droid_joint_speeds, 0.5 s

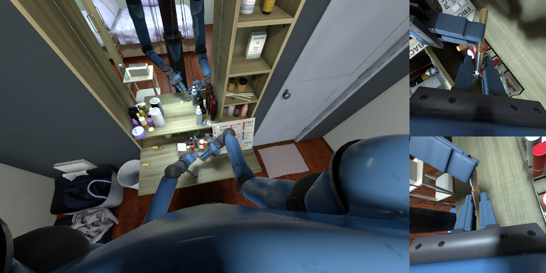R joints 2 12 71 49 -102 100, 443 -65 87, -26 75 -61, 92 1 -39, 13. L joints -26 -14 106 17 -45 44, 450 -18 118, 57 -51 -64, -17 69 -70, 22. Torso joints 731. Base. Camera 98 -13 893, 52 -10 -85, -19 -98 0

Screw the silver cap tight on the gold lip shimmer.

[0.00, 0.00, 0.00, 0.00, 0.00, 0.00, 1.00, 0.50, 0.48, -0.44, 0.93, -1.16, -1.06, 0.77, 0.000, 0.000, 0.000, 0.000]
